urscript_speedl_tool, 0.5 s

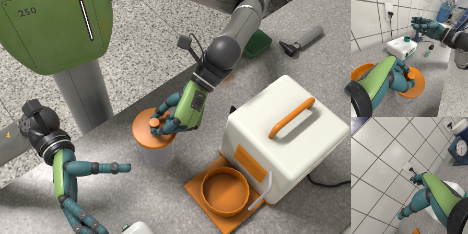R -105 584 172, 96 4 -27, -27 -3 -96, 96, tips 15 -12 123, 21 106 124, 4 106 125, -13 107 122, -28 104 102. L -42 689 378, -73 68 -1, -2 0 100, 8, tips 15 -31 124, 15 -64 125, 7 -45 63, -10 -42 56, -22 -42 51. Camera 1764, 1 87 50, 100 -1 0

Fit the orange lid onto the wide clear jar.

speedl(in_tool([0.000, 0.000, 0.000, 0.00, 0.00, 0.00]), a=5) # right
rq_move(0) # right
set_thumb([0.000, 0.000, 0.000]) # right
set_index([0.000, 0.000, 0.000]) # right
set_middle([0.000, 0.000, 0.000]) # right
set_ring([0.000, 0.000, 0.000]) # right
set_little([0.000, 0.000, 0.000]) # right
speedl(in_tool([-0.007, 0.002, 0.012, 0.00, 0.00, 0.00]), a=5) # left
rq_move(255) # left
set_thumb([0.000, 0.000, 0.000]) # left
set_index([0.000, 0.000, 0.000]) # left
set_middle([0.000, 0.000, 0.000]) # left
set_ring([0.000, 0.000, 0.000]) # left
set_little([0.000, 0.000, 0.000]) # left
